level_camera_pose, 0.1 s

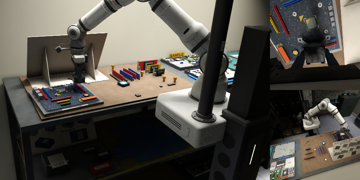R -250 482 1252, 0 100 0, -36 0 93, 55. Base. Camera 1430, 2 39 92, 100 -6 0
R438621563500600500464500593055 B500500500

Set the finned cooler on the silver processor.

R425620558500600500452500587044
